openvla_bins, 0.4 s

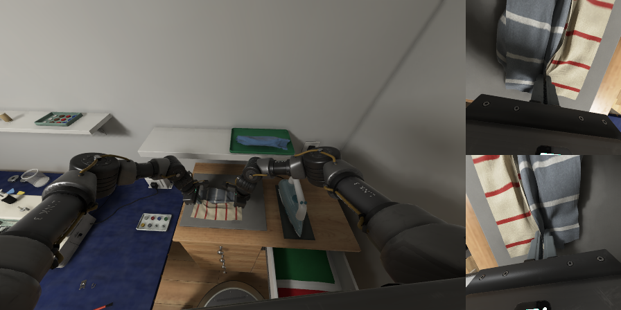R 14 251 805, -22 65 73, 6 -74 67, 5. L -175 243 813, 23 68 70, -7 73 -68, 3. Base. Head -5 45. Camera 1635, 0 -71 -71

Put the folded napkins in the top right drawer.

128 126 126 128 128 127 10 129 126 126 128 128 128 8 128 128 128 128 128
